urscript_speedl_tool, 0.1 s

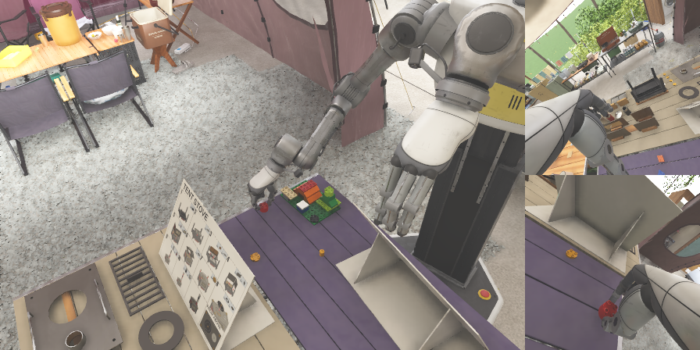R -71 1002 949, -1 100 0, -91 -1 -42, 15, tips 15 28 134, 17 70 135, 7 48 68, -11 45 61. L 186 434 415, 0 100 0, 68 0 73, 104, tips 9 10 133, 25 -112 135, 7 -113 135, -11 -113 131. Base. Camera 1057, -5 67 74, 100 7 0

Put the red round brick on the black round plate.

speedl(in_tool([0.148, -0.167, -0.058, -0.02, 0.00, -0.31]), a=5) # right
rq_move(254) # right
set_thumb([0.000, 0.000, 0.000]) # right
set_index([0.000, 0.000, 0.000]) # right
set_middle([0.000, 0.000, 0.000]) # right
set_ring([0.000, 0.000, 0.000]) # right
speedl(in_tool([0.000, 0.000, 0.000, 0.00, 0.00, 0.00]), a=5) # left
rq_move(0) # left
set_thumb([0.000, 0.000, 0.000]) # left
set_index([0.000, 0.000, 0.000]) # left
set_middle([0.000, 0.000, 0.000]) # left
set_ring([0.000, 0.000, 0.000]) # left
set_base([0.000, 0.000, 0.00])
